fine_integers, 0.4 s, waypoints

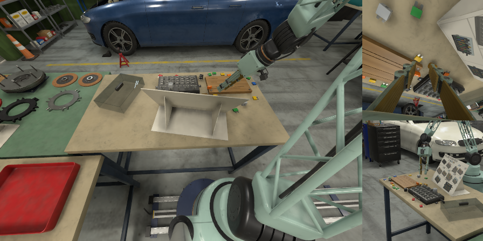R 620 -74 113, 31 35 -88, -50 85 16, 41. Camera 52 207 583, 58 -3 -82, -4 -100 0
61991,-7405,11299,-6709,26316,3782,4110

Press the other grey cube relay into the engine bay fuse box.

58162,-20149,9536,-1164,29130,799,4110
